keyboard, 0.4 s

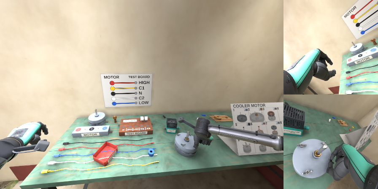R 319 483 431, -3 100 0, 73 2 68, 1, tips 17 34 107, 19 56 107, 7 44 64, -10 42 57, -21 41 52. L -420 337 342, -19 82 53, 28 57 -77, 9, tips 15 -29 125, 15 -63 125, 6 -44 74, -10 -40 66, -21 -39 60. Base. Camera 1367, 0 37 93, 100 -1 0

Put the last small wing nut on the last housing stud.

R> d2 r1 w2 x1
